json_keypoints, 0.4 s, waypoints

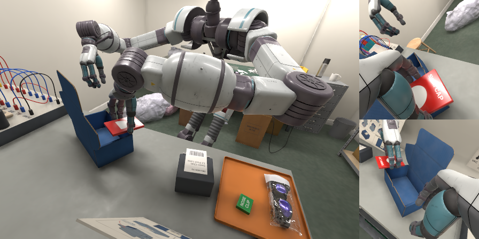R 649 -200 206, -16 20 -97, 75 66 1, 40, tips 22 28 154, 29 88 155, 6 88 155. L 690 108 152, 6 0 -100, 5 100 0, 84, tips 21 -6 153, 30 -111 155, 6 -111 154. Base. Camera 918 604 491, -62 -59 -51, -72 69 9
{"right": {"points": [669.2, -224.2, 321.8, 627.2, -220.3, 205.5, 671.8, -180.6, 206.1], "thumb": [21.9, 27.9, 153.6], "index": [29.3, 88.2, 154.9], "middle": [6.1, 87.9, 154.5]}, "left": {"points": [683.3, 107.6, 271.5, 693.0, 159.9, 151.9, 687.3, 55.7, 151.4], "thumb": [21.1, -6.2, 153.5], "index": [29.9, -110.5, 154.6], "middle": [5.8, -111.4, 154.2]}, "base": [0.0, 0.0, 0.000]}

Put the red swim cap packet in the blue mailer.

{"right": {"points": [669.0, -224.5, 321.0, 627.0, -220.5, 204.7, 671.7, -180.7, 205.3], "thumb": [21.6, 28.0, 153.8]}, "left": {"points": [713.9, -11.2, 252.3, 727.8, 34.0, 133.3, 733.1, -55.2, 133.6], "thumb": [21.4, -20.3, 153.5], "index": [29.2, -101.6, 154.8], "middle": [5.8, -106.7, 154.0]}, "base": [0.1, 0.1, 0.000]}
